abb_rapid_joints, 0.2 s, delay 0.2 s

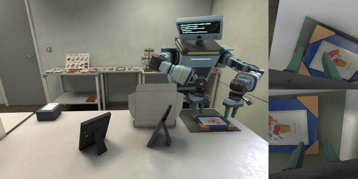R joints 118 34 -111 100 88 -68 58, 501 -157 81, 1 4 -100, 14 -99 -4, 40. L joints 101 12 -86 72 77 -85 67, 554 30 72, -2 -3 -100, 12 -99 3, 43. Torso joints 411. Base. Camera 1326 -647 536, -94 7 -32, 8 100 0
T_ROB_R: MoveAbsJ [118.4,34.3,-111.0,100.2,88.4,-67.9,58.0], vmax, fine, tool0;
T_ROB_R: g_MoveTo 39.9;
T_ROB_L: MoveAbsJ [100.7,11.5,-85.8,72.3,77.2,-85.2,67.4], vmax, fine, tool0;
T_ROB_L: g_MoveTo 42.6;
Set_torso [411.0];
Set_base [0.0,0.0,0.0];

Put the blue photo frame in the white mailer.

T_ROB_R: MoveAbsJ [117.9,32.9,-109.8,95.9,90.0,-68.7,65.1], vmax, fine, tool0;
T_ROB_L: MoveAbsJ [101.1,13.2,-86.8,77.8,77.0,-85.2,61.1], vmax, fine, tool0;
T_ROB_L: g_MoveTo 39.6;
Set_base [0.0,-0.1,0.0];
